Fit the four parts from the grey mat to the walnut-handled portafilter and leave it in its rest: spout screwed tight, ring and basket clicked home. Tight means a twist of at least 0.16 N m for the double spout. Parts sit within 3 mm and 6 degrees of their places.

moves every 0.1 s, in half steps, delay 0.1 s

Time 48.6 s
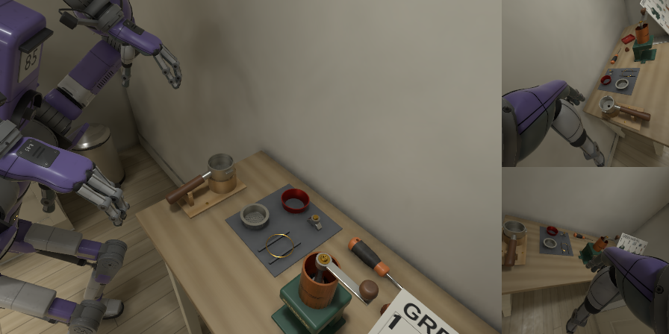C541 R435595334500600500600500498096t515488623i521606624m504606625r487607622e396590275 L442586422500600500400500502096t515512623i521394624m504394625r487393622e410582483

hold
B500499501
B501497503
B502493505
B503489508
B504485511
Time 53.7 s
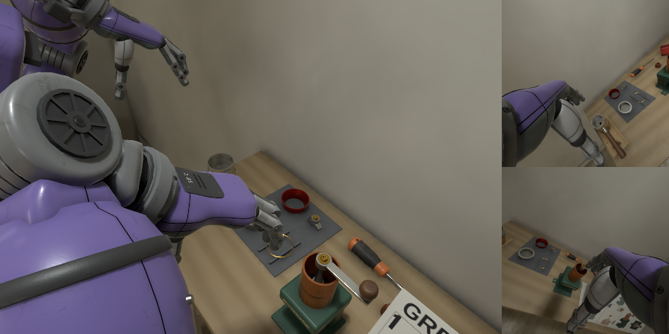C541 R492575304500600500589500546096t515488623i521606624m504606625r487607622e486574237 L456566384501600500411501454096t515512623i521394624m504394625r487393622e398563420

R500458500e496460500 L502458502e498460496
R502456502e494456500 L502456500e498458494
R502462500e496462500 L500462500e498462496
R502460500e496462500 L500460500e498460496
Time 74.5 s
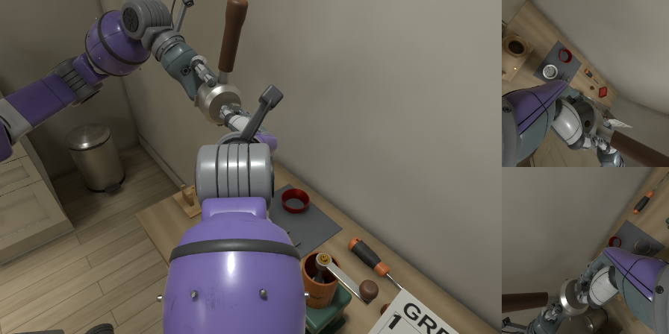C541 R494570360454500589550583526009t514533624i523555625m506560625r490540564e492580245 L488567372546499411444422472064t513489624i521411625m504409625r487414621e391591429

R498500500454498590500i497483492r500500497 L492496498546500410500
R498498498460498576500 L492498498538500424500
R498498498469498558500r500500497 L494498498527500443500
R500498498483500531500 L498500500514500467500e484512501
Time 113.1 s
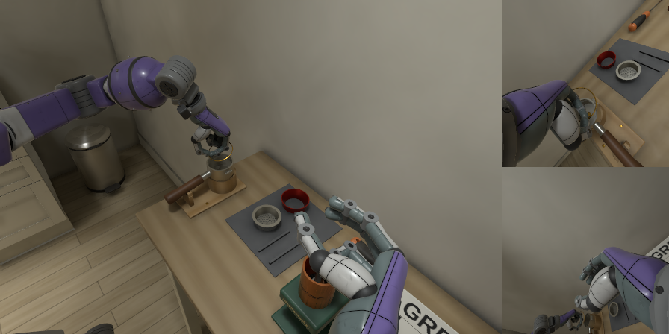C541 R520569307454500589587517546030t515524624i524569625m506570625r490540566e467591208 L472629408473596488412470463000t518461606i520450608m506455564r490458558e395597427

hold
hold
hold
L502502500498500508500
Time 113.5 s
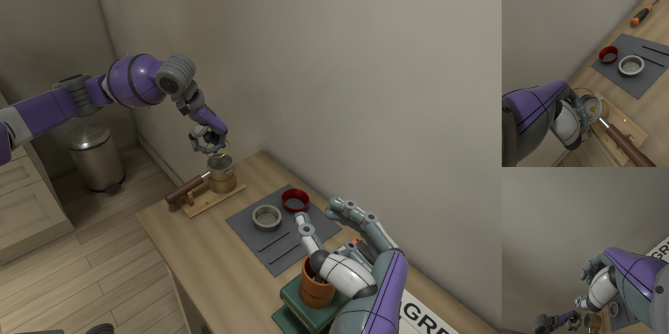C541 R520569307454500589587517546030t515524624i524569625m506570625r490540566e467591208 L471629410471595488412469463000t518461606i520450608m506455564r490458558e395597427

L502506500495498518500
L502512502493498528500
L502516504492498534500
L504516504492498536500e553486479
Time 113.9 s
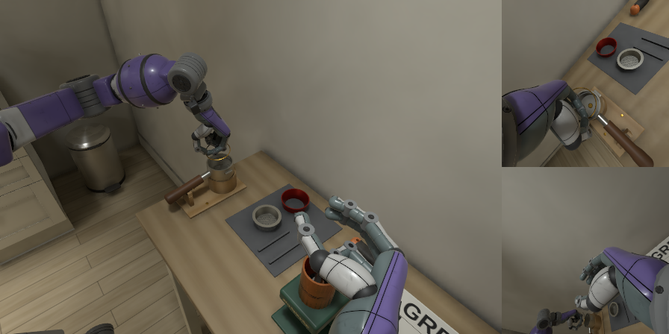C541 R520569307454500589587517546030t515524624i524569625m506570625r490540566e467591208 L471631410455588483420452464000t518461606i520450608m506455564r490458558e403597425

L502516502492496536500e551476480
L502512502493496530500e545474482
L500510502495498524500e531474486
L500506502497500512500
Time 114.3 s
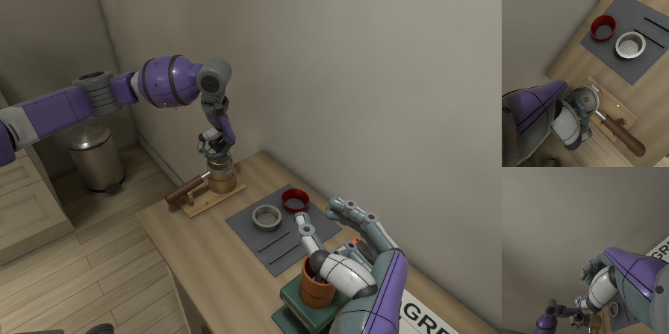C541 R520569307454500589587517546030t515524624i524569625m506570625r490540566e467592208 L471634410437574478434433465000t518461606i520450608m506455564r490458558e412592421

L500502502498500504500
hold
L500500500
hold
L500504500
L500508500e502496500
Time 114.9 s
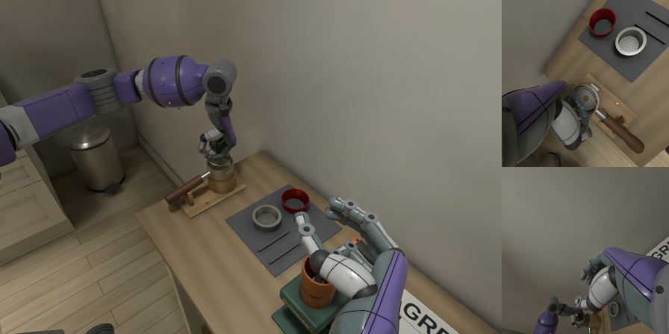C541 R520569307454500589587517546030t515524624i524569625m506570625r490540566e467592208 L471634410435573477435432466000t518461606i520450608m506455564r490458558e412591421

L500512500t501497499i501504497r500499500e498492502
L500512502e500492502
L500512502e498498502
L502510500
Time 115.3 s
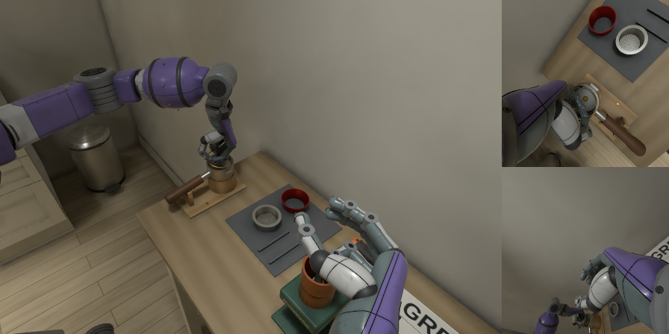C541 R520569307454500589587517546030t515524624i524569625m506570625r490540566e467592208 L471636410435573477435432466000t518461606i520450608m506455564r490457558e412590421

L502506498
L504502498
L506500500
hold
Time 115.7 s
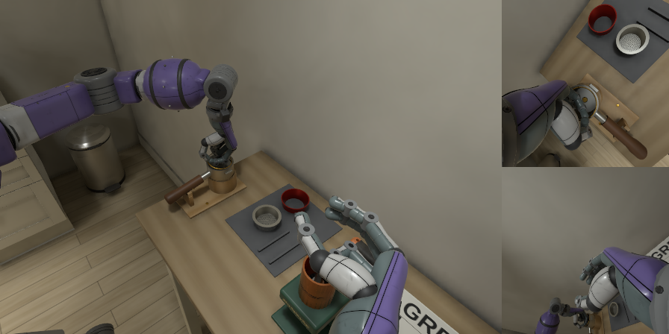C541 R520569307454500589587517546030t515524624i524569625m506570625r490540566e467592208 L471637410435573477435432466000t518461606i521450608m506455564r490457558e413591421

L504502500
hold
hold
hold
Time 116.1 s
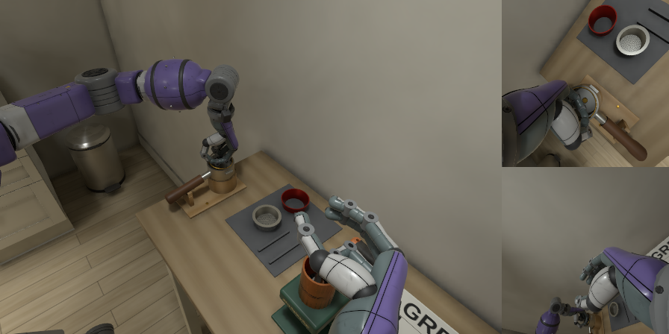C541 R520569307454500589587517546030t515524624i524569625m506570625r490540566e467592208 L472637410435573477435432466000t518461606i521450608m506455564r490457558e413591421

L500500500500500502500t500498499
Lt500499500i500501499
Lt500501500i500499500
L500498500t500502500
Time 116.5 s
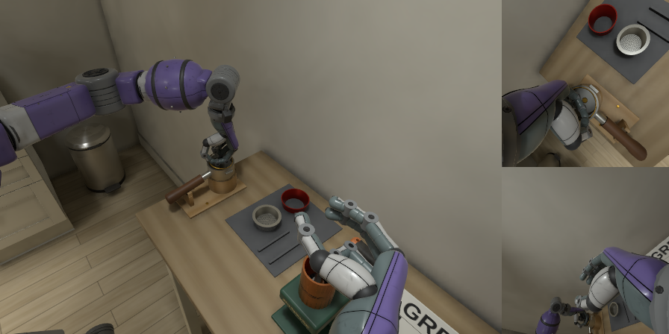C541 R520569307454500589587517546030t515524624i524569625m506570625r490540566e467592208 L472637410435572477436431466000t518461606i520450608m506455564r490457558e413591420

Lt500503500i500498500
Lt500503500i500497500
Lt500506500i499491500m500501503r500501503
Lt500506501i499490500m500501506r500501505
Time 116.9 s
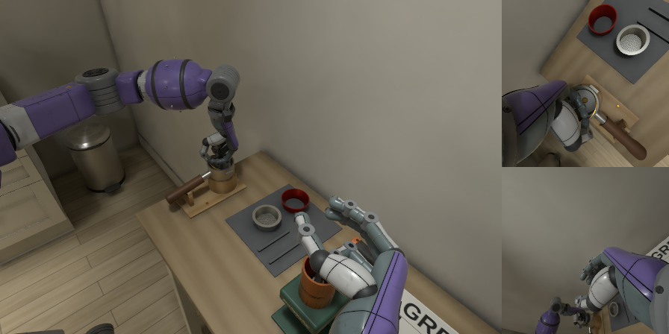C541 R520569307454500589587517546030t515524624i524569625m506570625r490540566e467592208 L472637410435572477436431466000t518465606i520445608m506455565r490458558e413590420

Lt500503500i498493500m500501507r500501505
Lm500500506r500501505
Lm500500504
Li499499500r500501503
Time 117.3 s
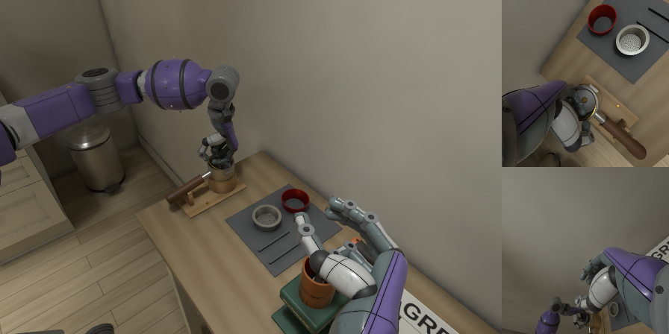C541 R520569307454500589587517546030t515524624i524569625m506570625r490540566e467592208 L472637410435572477436431466005t518468606i519439608m506456573r490459565e413590420

L500498500500500498500
L498484500502500492500
L496470500505500482500i499499500
L490466496510502465500
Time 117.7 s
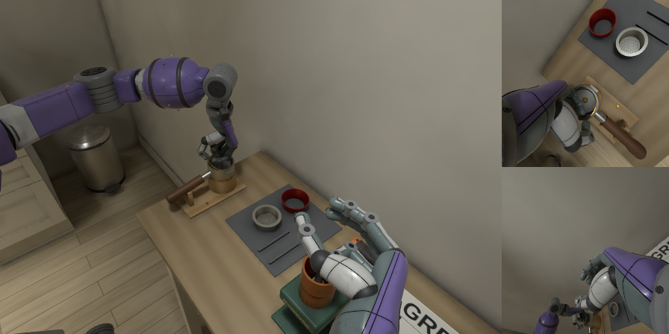C541 R521569307454500589587517546030t515524624i524569625m506570625r490540566e467592208 L472634410440577479431436465006t518468606i518438608m507456574r490460566e410590422

L488472491514504453500
L483480489515504445500i500501500
L485486487515504443500
L485492489514504451500
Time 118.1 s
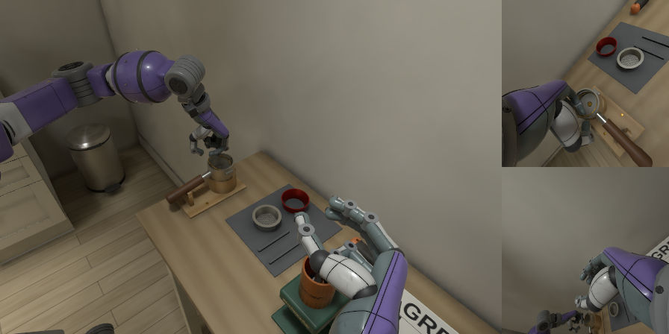C541 R520569307454500589587517546030t515524624i524569625m506570625r490540566e467592208 L470630409471595490413470462006t518468606i518438608m507456574r490460566e392590429

L490494490510504465500
L494498494505502482500
hold
hold
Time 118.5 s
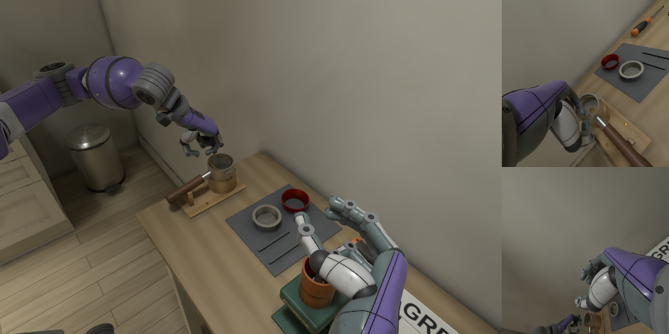C541 R520569307454500589587517546030t515524624i524569625m506570625r490540566e467592208 L469630407487599495408487462005t518468606i518439608m507456574r490460566e384591431

hold
L508504506496510508500t500499500i500501500
L515510513493518518500t500496498i501504498m500500499r500500498
L519518517491524524500t500498499i500502499m500500501r500500499e540496492
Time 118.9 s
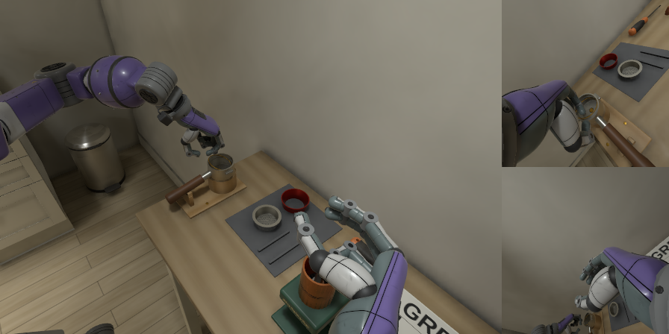C541 R520569307454500589587517546030t515524624i524569625m506570625r490540566e467592208 L470631409481598494407480468004t518467606i518440608m507456574r490460566e387592430

L519526517493524524500t500500501i500499500r500500501e538494492
L510526510495516514500i500498501r500500501e528504493
L504524504498506506500i500499501e508508498
L500516502
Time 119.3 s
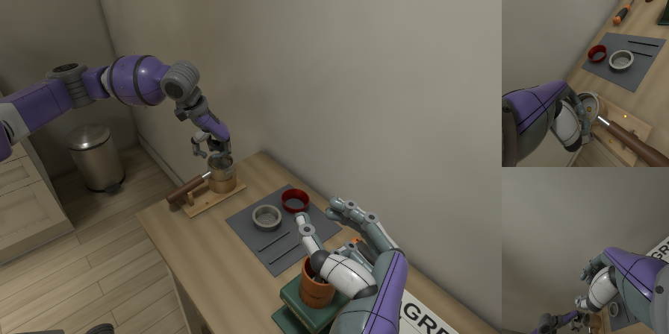C541 R520569307454500589587517546030t515524624i524569625m506570625r490540566e467591208 L472636411469595493407468480004t518467607i518439608m507456575r490460566e393592429

L500512500
hold
hold
hold
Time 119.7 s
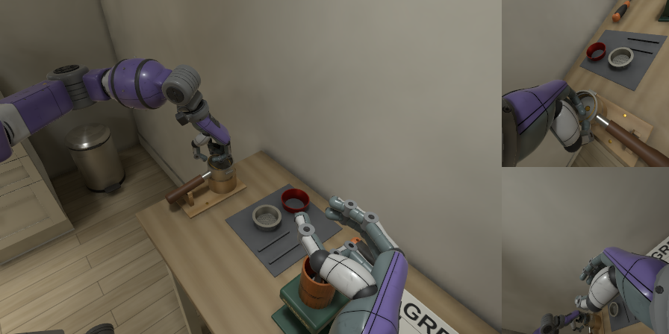C541 R520569307454500589587517546030t515524624i524569625m506570625r490540566e467592208 L472637411469595493407468480004t518467607i518439608m507456575r490460566e393592429

Lt500497500i500503500
Lt499495500i500505500
Li500505500
Lt500497500i501505500
Li501505500
hold
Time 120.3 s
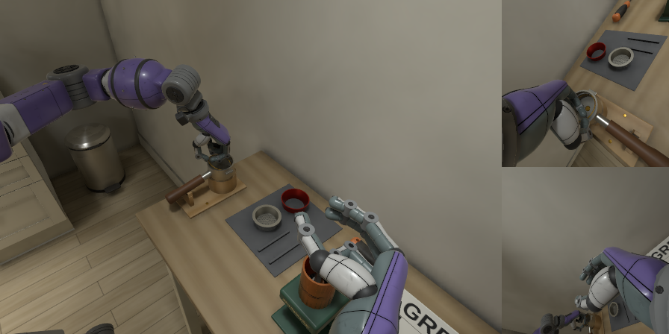C541 R520569307454500589587517546030t515524624i524569625m506570625r490540566e467592208 L472637411469595493407468480000t517462607i519445608m507456575r490460566e393592429

Lt500497500i500503500
Lt500496499
Lt500500499i500501499
Lt501498497i501504497m500500498r500500499
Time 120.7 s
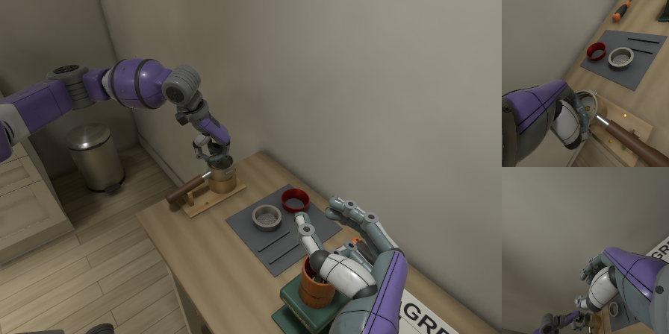C541 R520569307454500589587517546030t515524624i524569625m506570625r490540566e467592208 L472637411469595493407468480000t517460607i519448609m507456575r490460566e393592429

Lt501497497i501505497m500500497r500500497
Lm500500497
Lm500500497r500500497
Lm500500497r500500497
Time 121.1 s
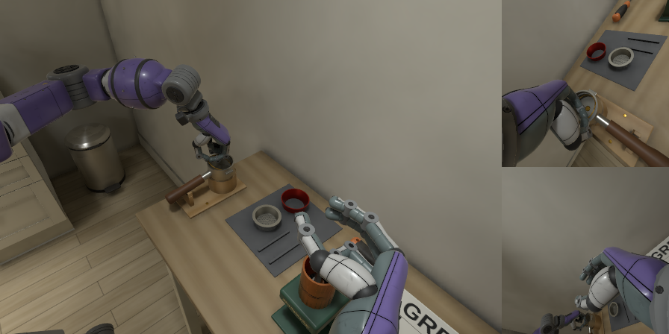C541 R520569307454500589587517546030t515524624i524569625m506570625r490540566e467592208 L472637411469595493407468480000t518461606i519448608m507456572r490460563e393592429

Lm500500497
Lm500500497r500500497
hold
Lm500500497r500499498
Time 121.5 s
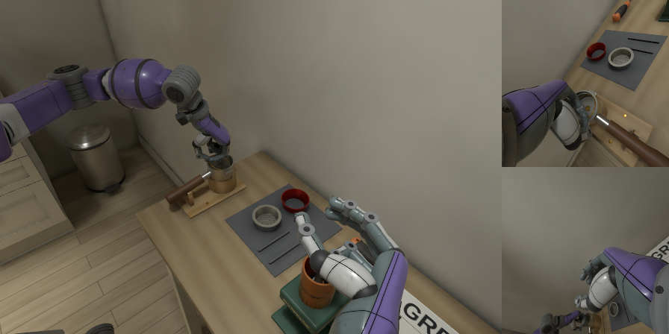C541 R520569307454500589587517546030t515524624i524569625m506570625r490540566e467592208 L472637411469595493407468480000t518461606i519448608m507456568r490460560e393592429

hold
L500496500
L500492500m500499498r500499499
L500486500
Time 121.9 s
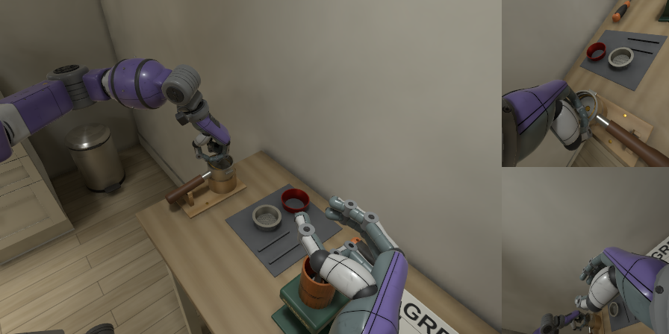C541 R520569307454500589587517546030t515524624i524569625m506570625r490540566e467592208 L472637411469595493407468480000t518461606i519448608m507456566r490459559e393592429

L500482500
L500480500
L500482500
L500482500
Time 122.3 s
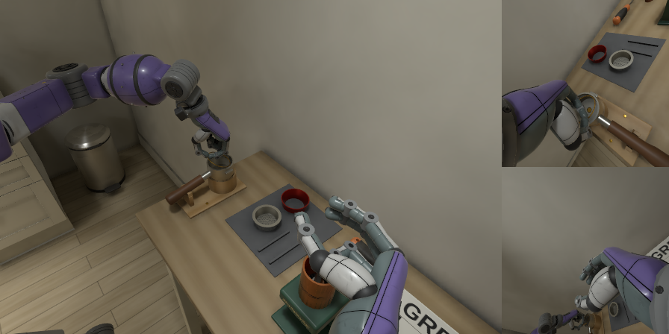C541 R520569307454500589587517546030t515524624i524569625m506570625r490540566e467592208 L472633411469595493407468480000t518461606i519448608m507455564r490458558e393591429

L500484500
hold
hold
L500500500
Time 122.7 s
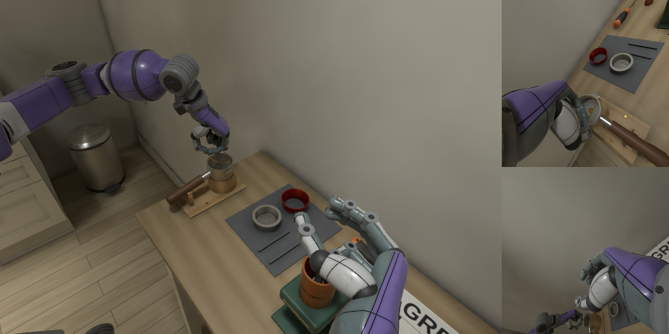C541 R520569307454500589587517546030t515524624i524569625m506570625r490540566e467592208 L472631411469595493407468480000t518461606i519448608m507455564r490458558e393590429

hold
L500502500500500498500
L496512500503502484500
L494522500507504474500
L494522500505504478500
L498516498
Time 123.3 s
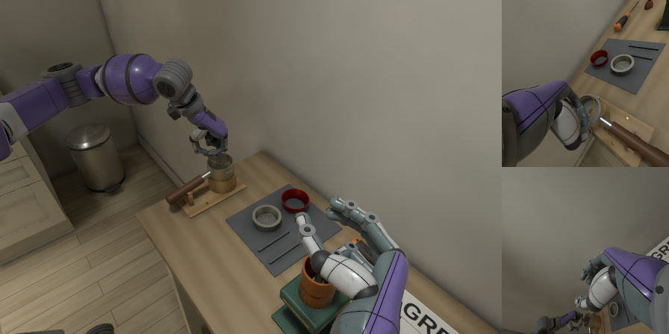C541 R520569307454500589587517546030t515524624i524569625m506570625r490540566e467592208 L472634411480598496404480481000t518461606i519448608m507455564r490458558e386592430

L500512500
L502510500
L502508502500500498500
L504506500500500496500
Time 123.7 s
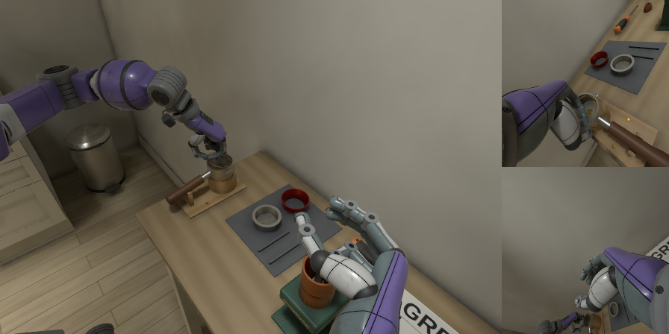C541 R520569307454500589587517546030t515524624i524569625m506570625r490540566e467592208 L472636411482598497403482481000t518461606i519448608m507455564r490458558e386593430

L502504500502500494500
L502504500502500494500
L500504500502500492500
L500504500502498494500
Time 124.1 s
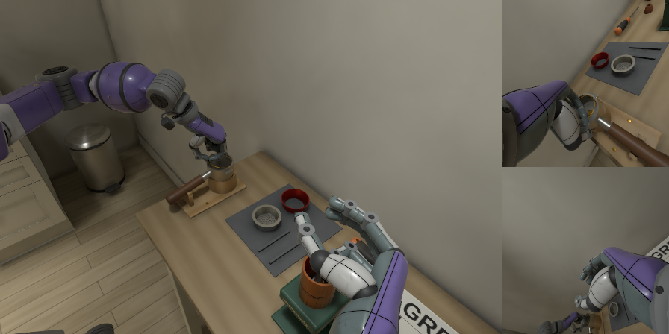C541 R520569307454500589587517546030t515524624i524569625m506570625r490540566e467592208 L473637411486599497403486481000t518461606i519449608m507455564r490458558e384594430

hold
L500500500500500498500
hold
hold
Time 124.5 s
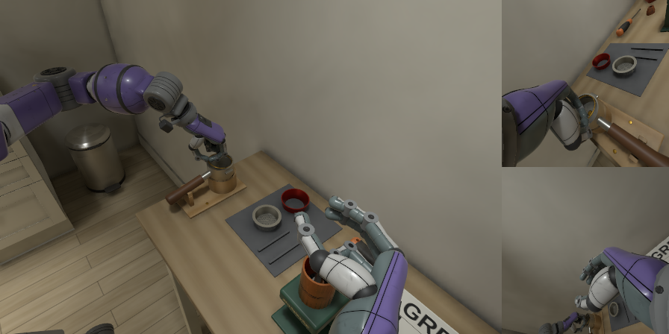C541 R520569307454500589587517546030t515524624i524569625m506570625r490540566e467592208 L473637411489599498403489481000t518461606i519449608m507455564r490458558e383594431

L498500500
L496496500
L496490500
L498484500
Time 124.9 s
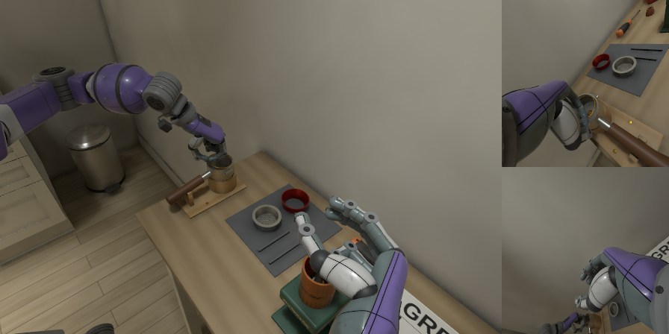C541 R520569307454500589587517546030t515524624i524569625m506570625r490540566e467592208 L472637411489599498403489481000t518461606i519449608m507455564r490458558e382594431

L500478500
L500478500
L500484500
hold
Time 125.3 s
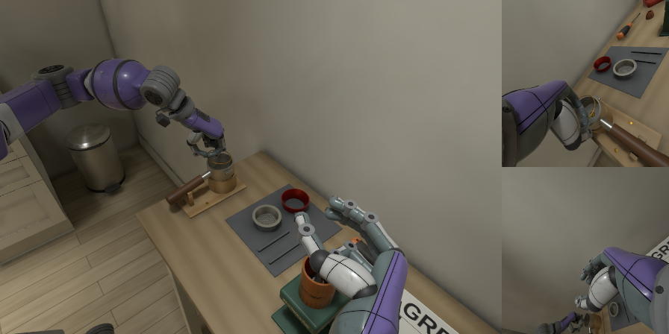C541 R520569307454500589587517546030t515524624i524569625m506570625r490540566e467592208 L472633411489599498403489481000t518461606i519449608m507455564r490458558e383593431

hold
hold
L500506500497500512500
L502512500495500522500
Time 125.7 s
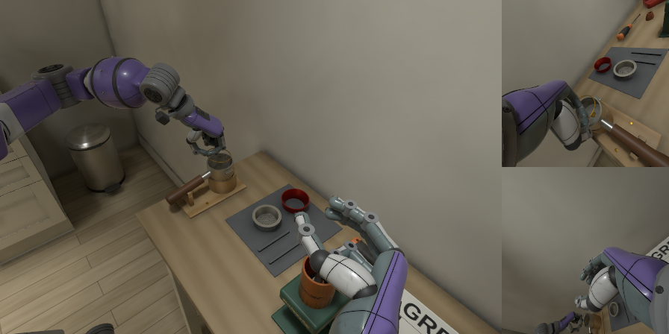C541 R520569307454500589587517546030t515524624i524569625m506570625r490540566e467592208 L472633411486599497403486481000t518461606i519449608m507455564r490458558e384593431

L502514498495500518500
L502512498
L498512500500500502500
L500510502
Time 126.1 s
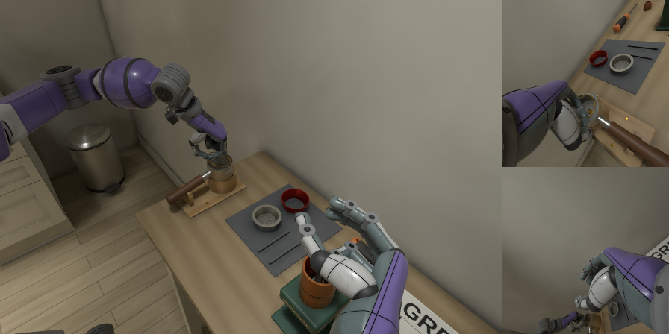C541 R520569307454500589587517546030t515524624i524569625m506570625r490540566e467592208 L472635411478597495404478481000t518461606i519449608m507455564r490458558e388593430

L502508502500500498500
L504504500502500496500
L504504500502500494500
L502504500502500494500
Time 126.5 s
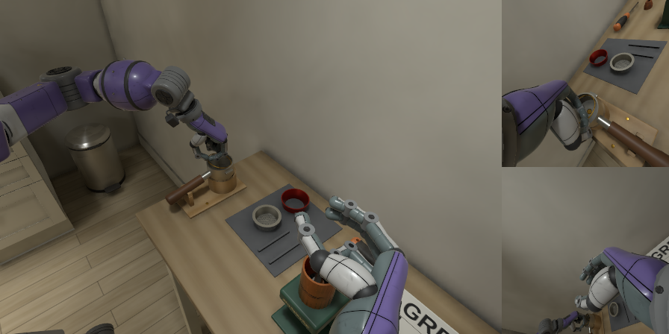C541 R520569307454500589587517546030t515524624i524569625m506570625r490540566e467592208 L473637411480598496404479481000t518461606i519449608m507455564r490458558e387594430

L500504500502500492500
L500504500502500492500
hold
hold
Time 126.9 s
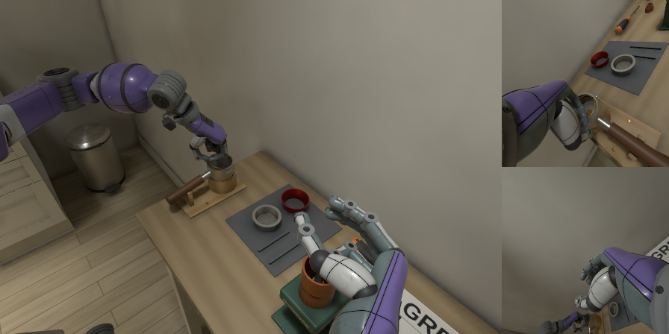C541 R520569307454500589587517546030t515524624i524569625m506570625r490540566e467592208 L473638411485599497403485481000t518461606i519449608m507455564r490458558e385594430

L500500500
hold
Lt500497499i501503498
Lt500499499i500501499
Lt500501500i500499500
Lt500502500i499498500m500500501
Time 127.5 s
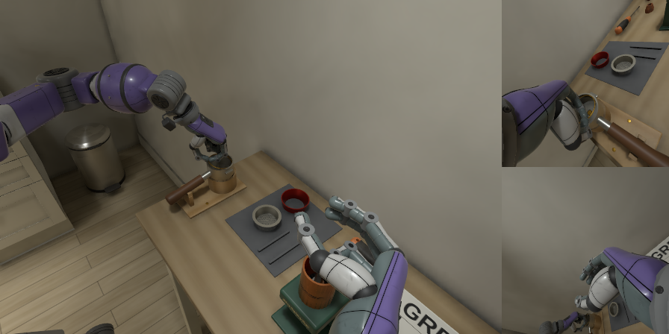C541 R520569307454500589587517546030t515524624i524569625m506570625r490540566e467592208 L473638411485599497403485481000t518461606i519449608m507455564r490458558e385594430

Lt500507500i499491500m500502504r500501504
Lt500508500i499490500m500501503r500501505
Lt500505500m500502505r500501506
Lm499500506r500501504
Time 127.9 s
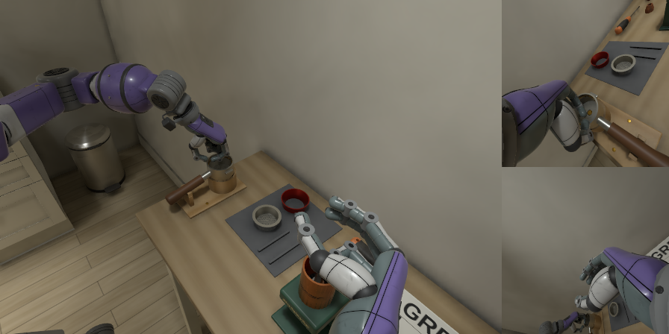C541 R520569307454500589587517546030t515524624i524569625m506570625r490540566e467592208 L473638411485599497403485481005t517468606i518440608m507457567r490459562e385594430

Lm499500506r500501503
hold
L500496500r500500501
L498482500e498486502
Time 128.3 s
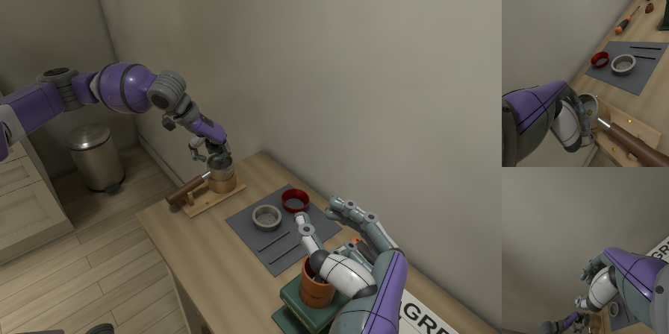C541 R520569307454500589587517546030t515524624i524569625m506570625r490540566e467592208 L473638411485599497403485481006t518469606i518438608m506457573r490460565e385594430

L494468498
L482462495502498498500
L474468491502496498500
L480482493
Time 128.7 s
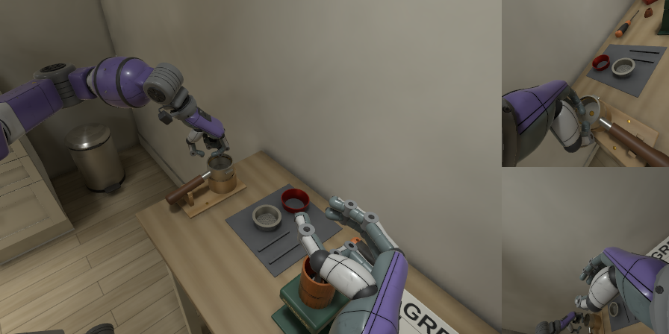C541 R520569307454500589587517546030t515524624i524569625m506570625r490540566e467592208 L470631410486599497403486480007t518469606i518437608m506457574r490460566e382591431

hold
hold
hold
Li500499500
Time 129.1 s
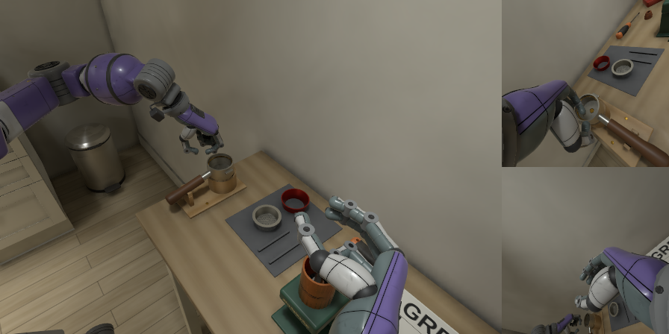C541 R520569307454500589587517546030t515524624i524569625m506570625r490540566e467592208 L469630410486599497403486479007t518469606i518437608m506457574r490460566e382591431

Lt510496503i499489506m500500506r500500502
Lt531482503i499463510m499490532r500499519
Lt545465494i509434498m498448551r496477547
Lt542452479i514435484m499396525r490427548
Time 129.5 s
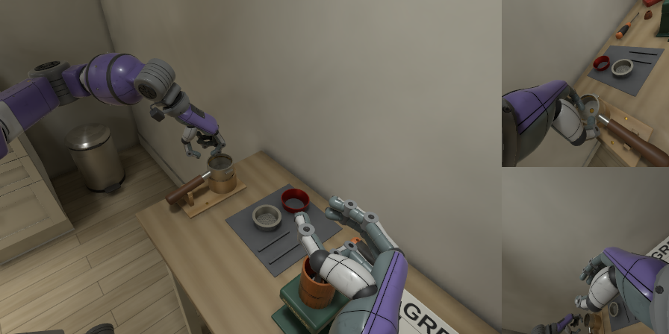C541 R520569307454500589587517546030t515524624i524569625m506570625r490540566e467592208 L469630410486599497403486479016t547454610i518400619m505446608r490459588e382591431

Lt521458476i514457479m501398491r488399512
Lt506476483i510480482m502441476r491418484
Lt497491494m501480482
Lt498497499m500494493r499487486
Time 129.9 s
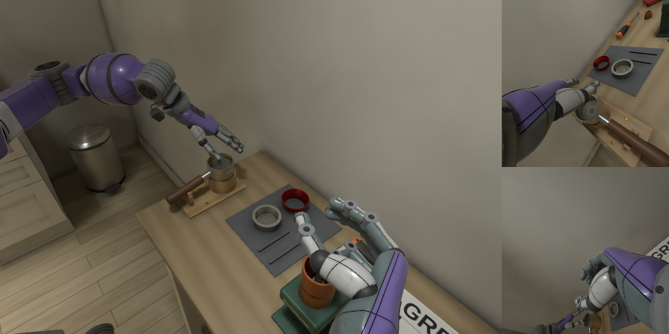C541 R520569307454500589587517546030t515524624i524569625m506570625r490540566e467592208 L469630410486599497403486479048t570414587i534355595m506347602r477357600e382591431

Lt499498500
L498500500i499504505m500508509r501504504
L498498498i499510510m500510511r501509509
L496498496i498510511
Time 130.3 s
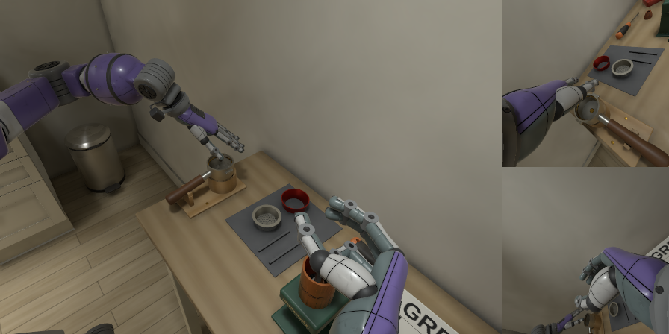C541 R520569307454500589587517546030t515524624i524569625m506570625r490540566e467592208 L469630410486599497403486479042t569412587i534358599m505353609r478361604e381591431

L494496494i498511510m500506505r501506505
L492496494500500502500i498515511m500506504r501505503
L492496494i500505504m500506503r501506503
L492498496i499508505m500506503r501507503
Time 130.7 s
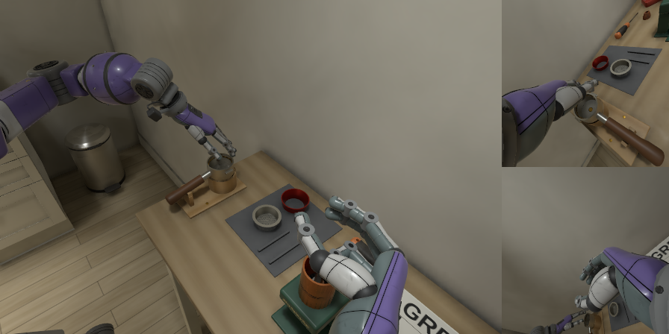C541 R520569307454500589587517546030t515524624i524569625m506570625r490540566e467592208 L467629408485599497403485479028t569412587i532374612m505365620r480373615e381590431

L492498496i500502502m500490491r499491492
L492496494500500502500i499508505m500497496r499497496
L492496494t499500499i498512506m500510505r501510504
L492496494500500502500t499499499i498516507m500521512r502520511
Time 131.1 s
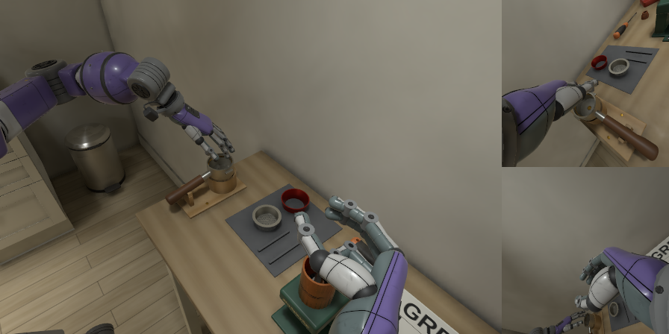C541 R520569307454500589587517546030t515524624i524569625m506570625r490540566e467592208 L465628407485599497403484479025t568412587i531381616m505364617r480373613e380590431

L492496494i498515506m500519510r502518509
L492496494t501501500i501491495m500497498r500495498
L492498496500500502500
L492502496r499490495
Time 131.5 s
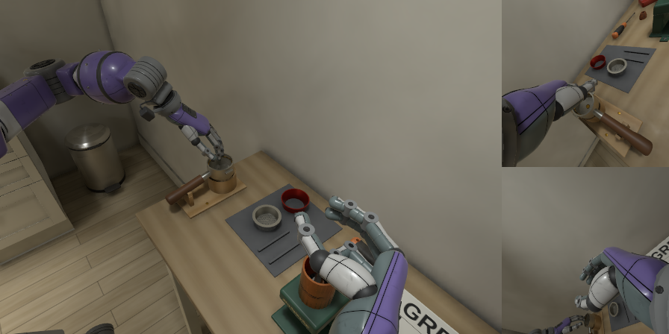C541 R520569307454500589587517546030t515524624i524569625m506570625r490540566e467592208 L464628406484599497404484479020t568412586i530382616m505373623r481380617e379590431

L494504496
L494508496
L496510496
L498510498
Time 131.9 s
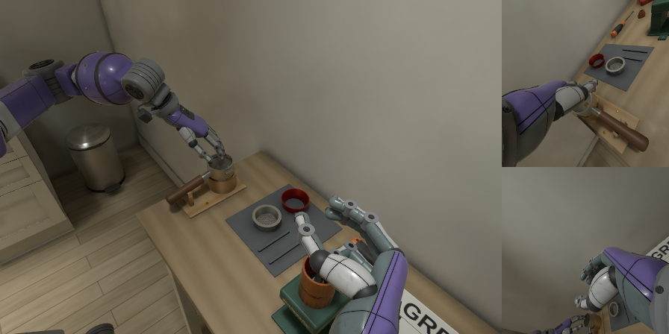C541 R520569307454500589587517546030t515524624i524569625m506570625r490540566e467592208 L462629406483599497404483479024t569413586i531378614m505370621r480377616e378590431

L500510500
L500510500
L500510500
L500510500
